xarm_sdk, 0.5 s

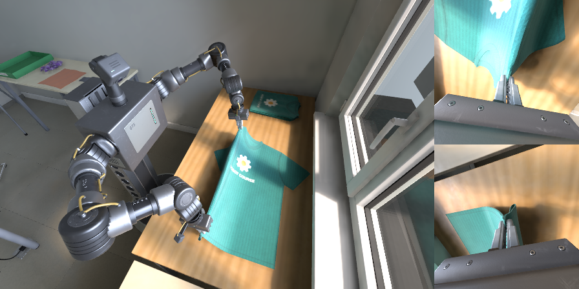R 541 -307 146, 16 0 -99, -99 -2 -16, 4. L 531 323 146, 16 0 -99, -99 -2 -16, 4. Base. Camera 711 -529 963, -24 62 -75, 94 33 -3
right.set_servo_cartesian([541.2, -307.3, 145.6, -170.9, -0.1, -88.6])
right.set_gripper_position(34)
left.set_servo_cartesian([530.6, 322.6, 145.9, -170.9, -0.2, -88.6])
left.set_gripper_position(30)
base.move(0.0, 0.0, 0.0)

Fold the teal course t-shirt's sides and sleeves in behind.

right.set_servo_cartesian([585.2, -306.7, 201.1, -166.1, 0.0, -88.6])
right.set_gripper_position(46)
left.set_servo_cartesian([574.7, 323.3, 201.7, -166.0, -0.1, -88.6])
left.set_gripper_position(24)
